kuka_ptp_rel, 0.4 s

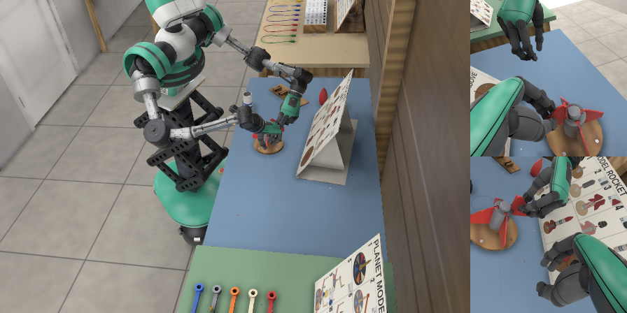R joints 61 43 -42 87 84 -76 -39, 572 -180 144, 1 0 -100, 39 92 0, 23, tips 15 28 124, 24 66 126, 6 66 126, -10 40 66, -22 39 59. L joints 61 11 -39 67 78 -87 -26, 531 -22 118, -41 -16 -90, -35 94 0, 0, tips 14 -40 124, 23 -54 125, 6 -54 125, -10 -43 56, -22 -42 51. Torso joints 211. Base. Camera 1163 -1250 1193, -43 61 -67, 86 50 -10

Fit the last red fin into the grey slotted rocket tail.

R: GRIP(23.4)
L: PTP_REL {A1 -2.14, A2 -0.76, A3 -0.56, A4 -3.31, A5 -0.95, A6 2.78, A7 -3.94}
